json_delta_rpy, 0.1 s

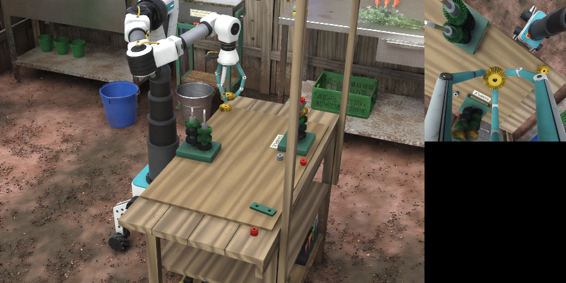R 442 -241 203, 0 1 -100, -5 100 1, 51, tips 0 -33 199, 27 16 199, -27 16 199. Base. Camera 1268 -2302 1290, -34 79 -51, 92 40 0

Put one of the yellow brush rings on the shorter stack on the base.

{"arm": {"position": {"x": -4.1, "y": -22.3, "z": 7.2}, "grip": 0.21}}
